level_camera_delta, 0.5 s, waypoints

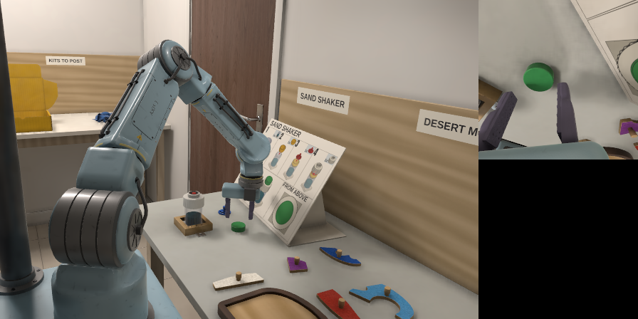R 49 462 1013, 0 100 -1, 100 0 -6, 54. Base. Camera 510, 1 28 96, 100 -5 0

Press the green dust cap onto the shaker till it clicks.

R498524500 B500500500
